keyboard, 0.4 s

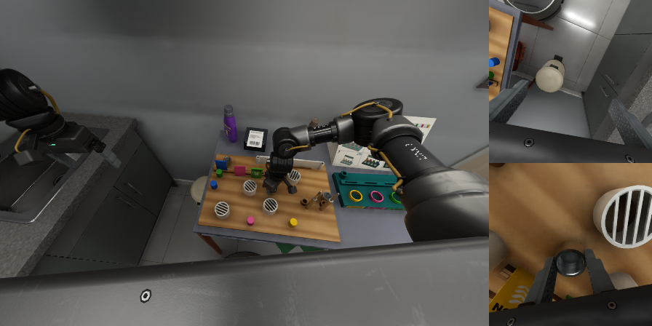R 126 668 327, 0 100 0, -67 0 -74, 38. L -421 375 261, 0 100 0, -100 0 -3, 110. Base. Camera 712, 0 82 57, 100 0 0

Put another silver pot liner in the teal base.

R> d23 r49 s2 x38
